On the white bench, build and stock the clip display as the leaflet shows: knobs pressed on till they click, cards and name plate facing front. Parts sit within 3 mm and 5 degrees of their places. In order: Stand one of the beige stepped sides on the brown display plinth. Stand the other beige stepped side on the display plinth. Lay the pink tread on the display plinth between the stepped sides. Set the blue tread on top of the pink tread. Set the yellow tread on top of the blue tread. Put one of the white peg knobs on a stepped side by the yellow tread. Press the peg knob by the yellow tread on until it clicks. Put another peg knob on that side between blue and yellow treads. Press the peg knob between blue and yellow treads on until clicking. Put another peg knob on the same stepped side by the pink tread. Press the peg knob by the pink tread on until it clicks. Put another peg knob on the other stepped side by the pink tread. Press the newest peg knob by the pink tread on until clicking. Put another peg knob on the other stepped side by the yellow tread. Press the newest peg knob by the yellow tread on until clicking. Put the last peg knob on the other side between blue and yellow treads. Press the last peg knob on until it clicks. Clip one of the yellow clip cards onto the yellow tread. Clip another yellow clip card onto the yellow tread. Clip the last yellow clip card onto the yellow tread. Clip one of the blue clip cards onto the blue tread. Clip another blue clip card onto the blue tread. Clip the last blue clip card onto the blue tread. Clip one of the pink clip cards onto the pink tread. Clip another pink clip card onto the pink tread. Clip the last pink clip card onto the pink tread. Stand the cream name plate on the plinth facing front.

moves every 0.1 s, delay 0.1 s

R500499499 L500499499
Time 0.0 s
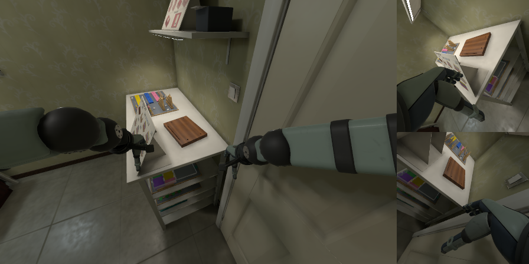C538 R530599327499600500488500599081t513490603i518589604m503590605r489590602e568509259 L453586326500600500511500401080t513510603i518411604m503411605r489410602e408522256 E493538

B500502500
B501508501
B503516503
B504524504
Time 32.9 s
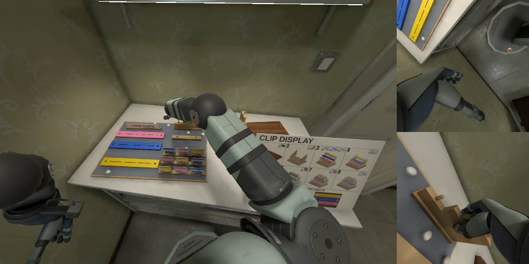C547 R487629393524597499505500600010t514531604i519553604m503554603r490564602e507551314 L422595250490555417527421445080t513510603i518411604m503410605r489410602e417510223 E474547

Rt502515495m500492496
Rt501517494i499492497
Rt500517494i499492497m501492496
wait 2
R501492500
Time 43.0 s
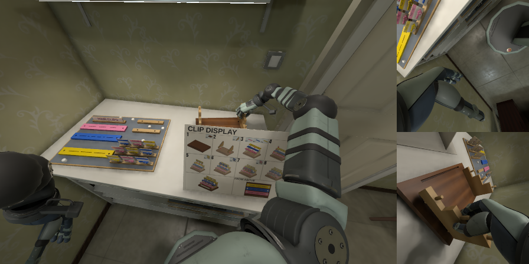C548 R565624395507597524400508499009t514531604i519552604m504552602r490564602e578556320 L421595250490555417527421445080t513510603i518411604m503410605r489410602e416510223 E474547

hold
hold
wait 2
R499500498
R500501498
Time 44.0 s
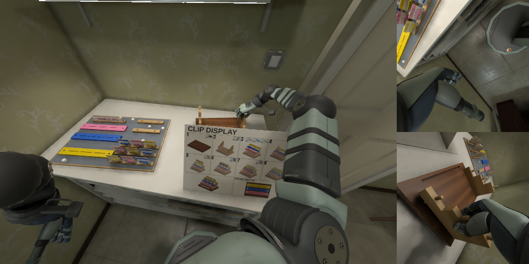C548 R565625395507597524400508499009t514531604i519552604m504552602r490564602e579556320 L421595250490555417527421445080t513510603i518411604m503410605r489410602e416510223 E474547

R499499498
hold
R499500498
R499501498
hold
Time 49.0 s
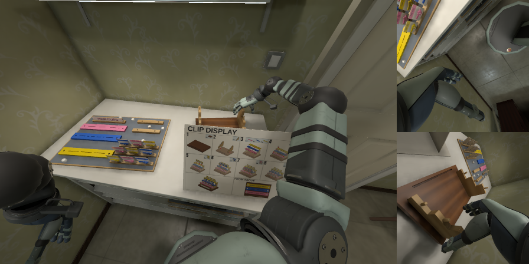C548 R560614394508597522400507507081t512493604i517586605m503589605r489589603e576546317 L421595250490555417527421445080t513510603i518411604m503410605r489410602e416510223 E474547

R464486491499516501500m500490500r500490500
R461486491498518502500t500505500m500490500r500490500
R460489491498519502500t500504500i500496500m500495500r500496500e484476491
R460491492498518502500t500501500i500499500m500500499r500496500
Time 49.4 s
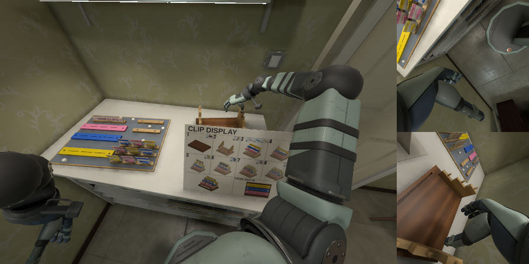C547 R544609391511598517406505533064t512501604i517578605m504578605r489578603e570533312 L421595250490555417527421445080t513510603i518411604m503410605r489410602e416510223 E474547

R459493492498518503500t500507500i500496500m500499500
R459495491498518503500t500501500i500499500r500500499
R459497491499518502500t500505500i500498500r500499500
R458498491499518502500t500498500i501500500m500498500
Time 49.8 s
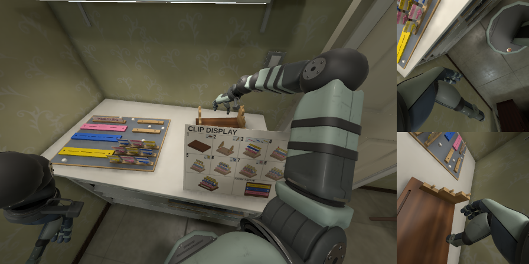C547 R526608388512599511419503558059t512504605i517575605m504577605r489577602e560526310 L421595250490555417527421445080t513510603i518411604m503410605r489410602e416510223 E474547

R459500491499518503500
R460503491499519503500t500498500
R460506492499519503500
R460508492499518503500i499500500
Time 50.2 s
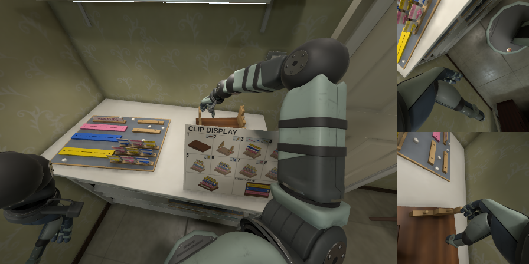C547 R508609384510599505438502579060t512503605i518575605m504576605r490576602e548523310 L421595250490555417527421445080t513510603i518411604m503410605r489410602e416510224 E474547

R461508492499517503500
R463510492499516503500
R468510492499515502500
R475508494499512502500r500501500
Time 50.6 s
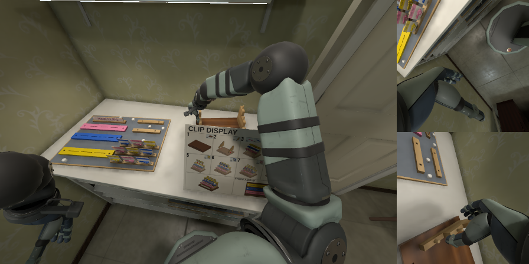C547 R492614381507600501460502592060t512503605i517575605m504576605r490576602e533525310 L422595250490555417527421445080t513510603i518411604m503410605r489410602e416510223 E474547

R483505495500508502500
R492502497500504501500
hold
hold
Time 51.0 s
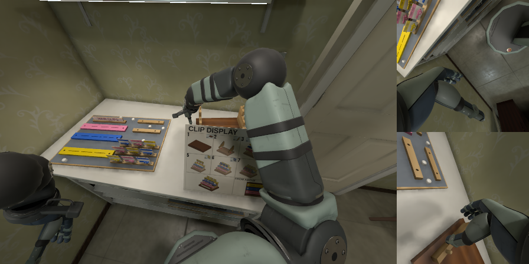C547 R487615380506600500467502594060t512503605i517575605m504576605r490576602e529527310 L422595250490555417527421445080t513510603i518411604m503410605r489410602e416510223 E474547

hold
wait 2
R501500500
R502500500
R502500500
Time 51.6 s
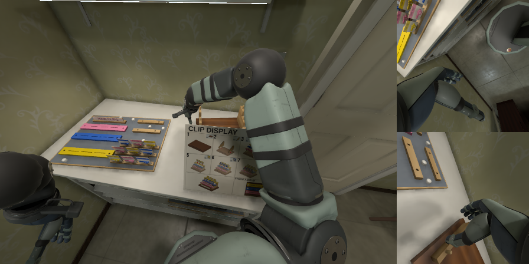C547 R487616380506600500467502594060t512503605i517575605m504576605r490576602e529527310 L422595250490555417527421445080t513510603i518411604m503410605r489410602e416510223 E474547

hold
hold
hold
B501502500
B505507500
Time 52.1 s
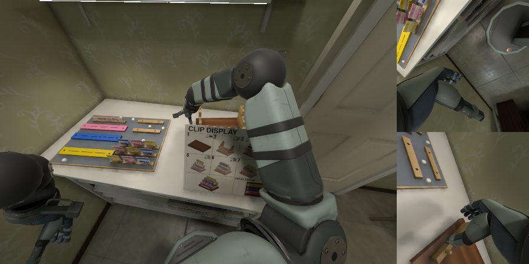C547 R487616381506600500467502594060t512503605i517575605m504576605r490576602e529527310 L421595250490555417527421445080t513510603i518411604m503410605r489410602e416510223 E474547

B510514500
B515522500
B520529500
B525535499
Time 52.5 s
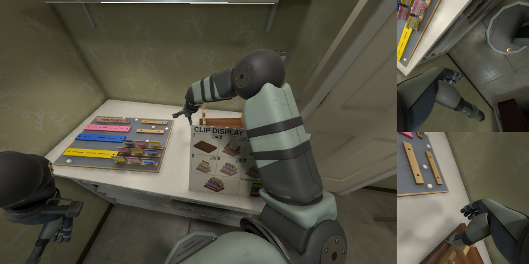C547 R487616381505600500467502594060t512503605i517575605m504576605r490576602e527527311 L421595250490555417527421445080t513510603i518411604m503410605r489410602e415510224 E474547

B528541499
B531546500
B534549500
B537552499
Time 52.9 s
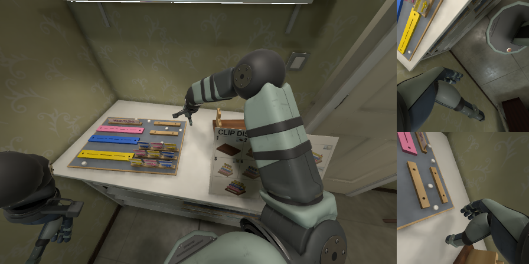C547 R487616381505600500467502594060t512503605i517575605m504576605r490576602e528527311 L421595250490555417527421445080t513510603i518411604m503410605r489410602e416510224 E474547

B538555499
B538556500
B539556500
B539555499
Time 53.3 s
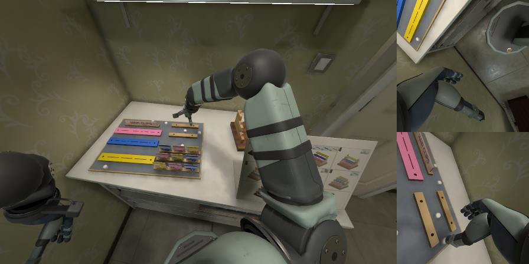C547 R488616381506600500467502594060t512503605i517575605m504576605r490576602e529527310 L422595250490555417527421445080t513510603i518411604m503410605r489410602e417510223 E474547

B537553499
B534550500
B531546500
B529541499
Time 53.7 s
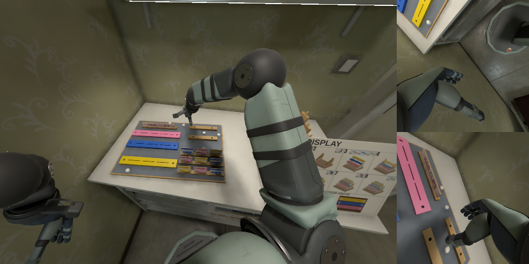C548 R488616380506600500467502594060t512503605i517575605m504576605r490576602e530527310 L422595250490555417527421445080t513510603i518411604m503410605r489410602e417510223 E474547

B525535499
B521529500
B515522500
B510516500
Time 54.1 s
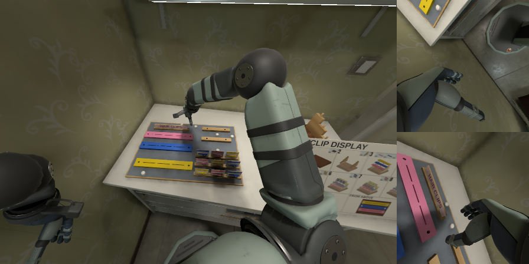C548 R488616380506600500467502594060t512503605i517575605m504576605r490576602e530527310 L422595250490555417527421445080t513510603i518411604m503410605r489410602e418510223 E474547

B506509500
hold
hold
hold
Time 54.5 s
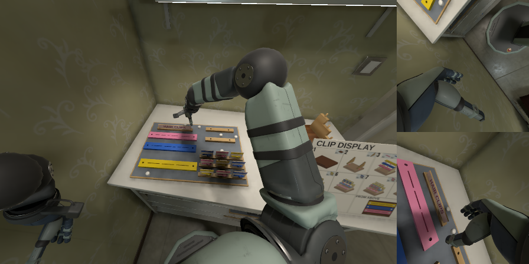C547 R488615380506600500467502594060t512503605i517575605m504576605r490576602e530527310 L422595250490555417527421445080t513510603i518411604m503410605r489410602e417510223 E474547

hold
hold
hold
hold
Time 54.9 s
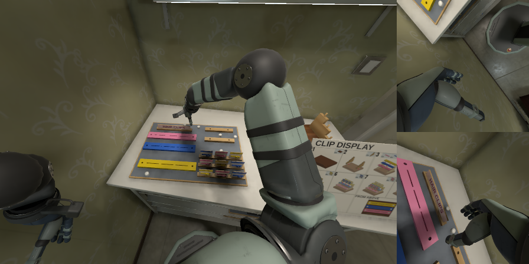C547 R488616381506600500467502594060t512503605i517575605m504576605r490576602e529527310 L422595250490555417527421445080t513510603i518411604m503410605r489410602e417510223 E474547

hold
hold
R492505498500504501500
R481511496500508501500
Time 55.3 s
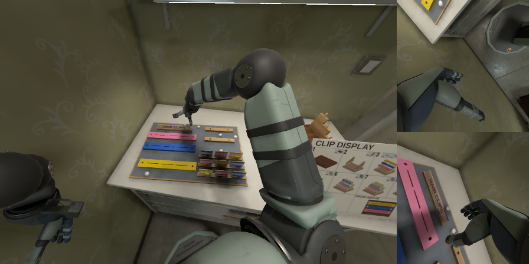C547 R486617380505600500469502595060t512503605i517575605m504576605r490576602e527528311 L421595250490555417527421445080t513510603i518411604m503410605r489410602e416510223 E474547

R472517495501512502500
R466521494501515502500
R464522494501516502500
R465522493501516503500
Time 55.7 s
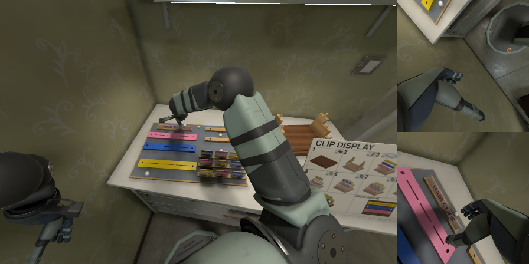C547 R472625379502600499490501600060t512503605i517575605m504576605r490576602e513537311 L422595250490555417527421445080t513510603i518411604m503410605r489410602e417510223 E474547

R469522494501515503500
R474521495501512502500
R486519497500507501500
R497516498
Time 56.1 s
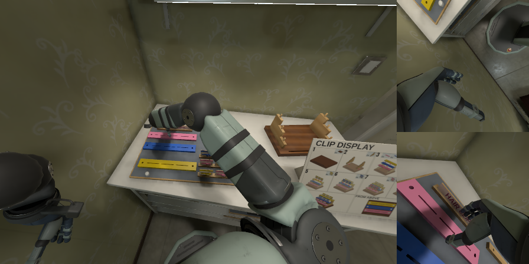C547 R461635377500600500508501600060t512503605i517575605m504576605r490576602e502550309 L422595250490555417527421445080t513510603i518411604m503410605r489410602e417510223 E474547

R502509499
hold
hold
hold
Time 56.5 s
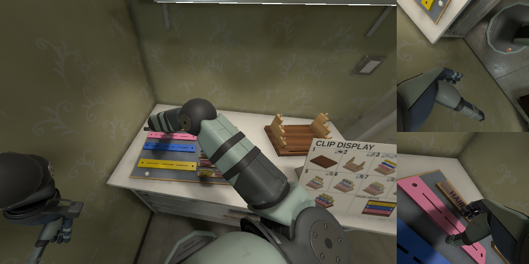C547 R461637377499600500508500600060t512503605i517575605m504576605r490576602e501552310 L422595250490555417527421445080t513510603i518411604m503410605r489410602e417510223 E474547

hold
R502506499
R504514498501499501500
R503516498
R502512499
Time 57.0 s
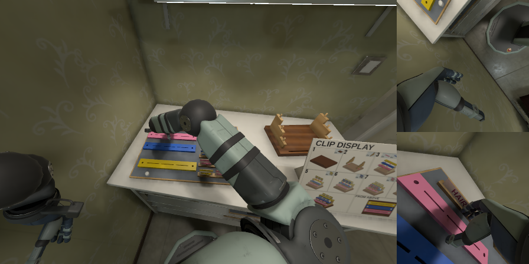C547 R462642376499600500507500600060t512503605i517575605m504576605r490576602e501554311 L422595250490555417527421445080t513510603i518411604m503410605r489410602e417510223 E474547

R501506499500500500500
hold
hold
hold
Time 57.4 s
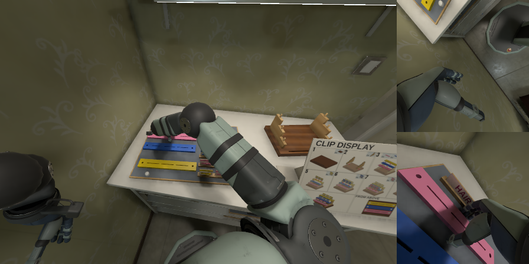C547 R461644376499600500507500600060t512503605i517575605m504576605r490576602e501556311 L422595250490555417527421445080t513510603i518411604m503410605r489410602e417510223 E474547

hold
Rt502513500i500489500m500492500
Ri501490500m499493501
Ri501491500m499493501
Ri501492500m500493500
Rt501506500i501492500m500492500
